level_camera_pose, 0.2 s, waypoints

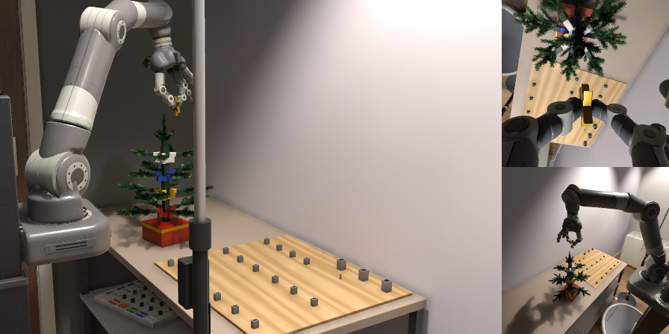R -245 190 1906, 20 98 -3, 63 -11 77, 3, tips 0 -14 175, 30 94 176, 0 13 177, -30 94 176. Base. Camera 1436, 0 21 98, 100 -1 0
R439548726520598497563489577003t500500500i500500500m500500500r500500500 B500500500

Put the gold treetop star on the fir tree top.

R431544731520598495570490571000t500518491m500470484
